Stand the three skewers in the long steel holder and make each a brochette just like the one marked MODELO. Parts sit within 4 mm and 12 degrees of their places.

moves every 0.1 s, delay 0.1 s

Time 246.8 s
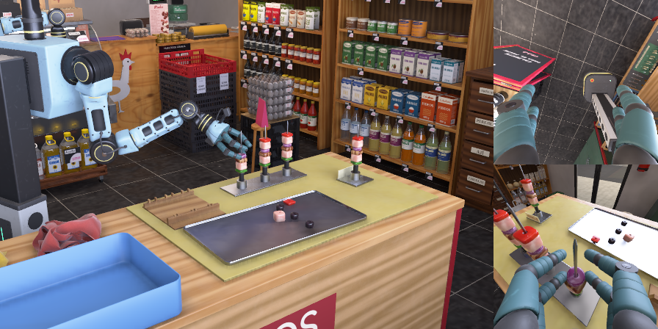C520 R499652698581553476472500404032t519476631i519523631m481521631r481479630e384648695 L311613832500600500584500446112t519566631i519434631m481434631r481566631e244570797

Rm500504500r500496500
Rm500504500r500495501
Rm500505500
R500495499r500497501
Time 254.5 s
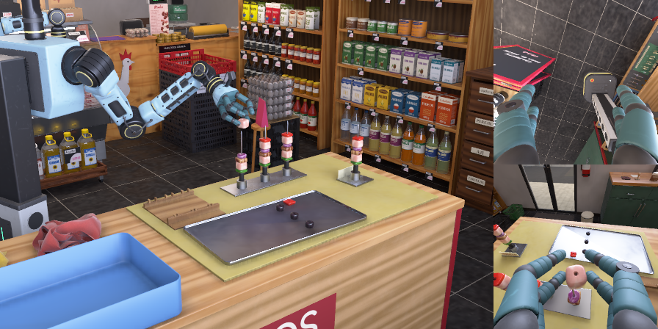C520 R499622696562553442431500427025t519479631i519521631m481522631r481478631e402635721 L312613832500600500584500446112t519566631i519434631m481434631r481566631e244570797

R498503505r500506499
hold
R500501500m500494499
hold
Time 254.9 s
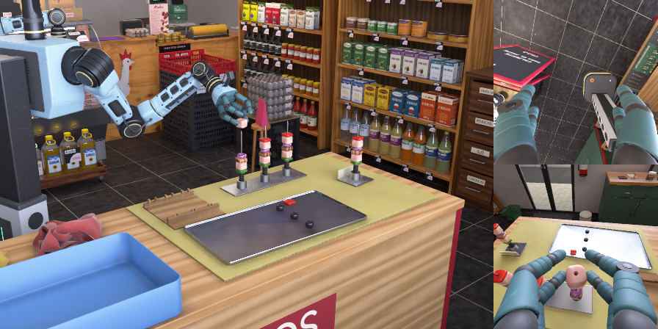C520 R499623698561553441431500428025t519479631i519521631m481522631r481478631e401635721 L312613832500600500584500446112t519566631i519434631m481434631r481566631e244570797

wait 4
R500500498m500493498r500506498
R501500497r500507498
hold
hold
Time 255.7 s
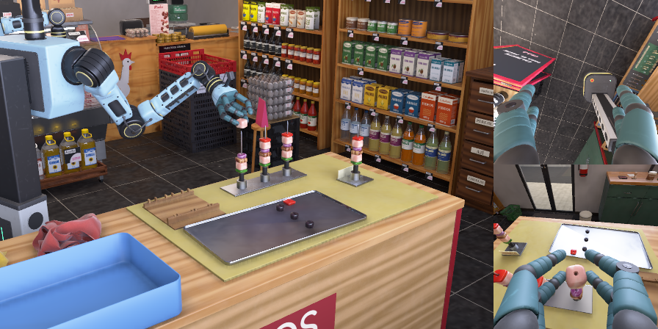C520 R499623698561553441431500428025t519479631i519521631m481522631r481478631e401635721 L312613832500600500584500446112t519566631i519434631m481434631r481566631e244570797

hold
hold
R500502499500503500500
R500504499500505500500
R500508499500506500500
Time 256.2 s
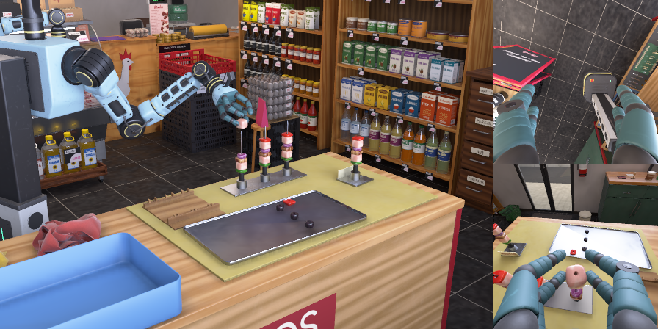C520 R499624698559553440429500430025t519479631i519521631m481522631r481478631e402635721 L312613832500600500584500446112t519566631i519434631m481434631r481566631e244570797

R500510499499505500500
R500514499m500492498r500507498
R499517499
R499525499
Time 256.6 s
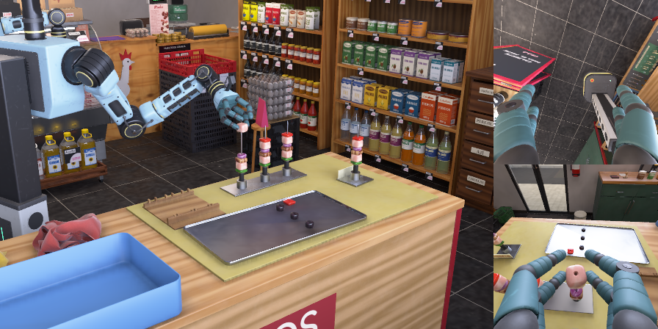C520 R499628698557552437426499433025t519479631i519521631m481521631r481478631e401635721 L312613832500600500584500446112t519566631i519434631m481434631r481566631e244570797

R499532499501500501500
R500539498r500508498
R500540498
R500534499
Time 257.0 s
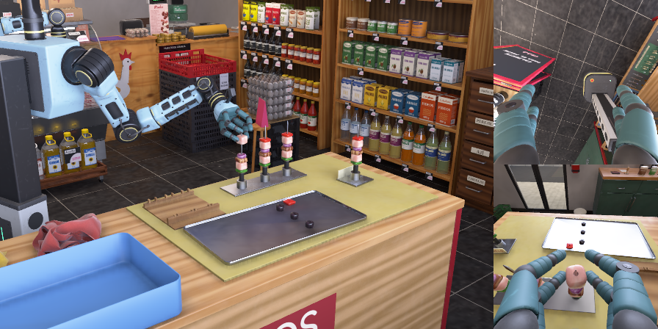C520 R499641698556553437426499433025t519479631i519521631m481521631r481479631e398638718 L312613832500600500584500446112t519566631i519434631m481434631r481566631e244570797

R499525499500500500500
R499514499
hold
hold
